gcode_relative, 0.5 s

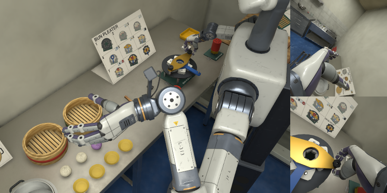R 332 -565 133, -1 0 -100, 89 -45 -1, 36, tips 15 20 125, 24 72 125, 6 71 126, -10 42 60, -22 40 53. L 437 473 667, 98 -4 -22, -3 -100 4, 96, tips 15 12 123, 21 -106 124, 4 -106 125, -13 -107 122, -28 -104 102. Base. Camera 158 839 1220, 20 -64 -74, -94 -35 4

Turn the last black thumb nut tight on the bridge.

T1 G91 G1 X-0.6 Y-0.3 Z0.1 A0.2 B0.6 C32.3 S34.6
T1 M100 (ring) 0.1 0.2 1.9
T1 M100 (little) -0.5 1.0 3.9
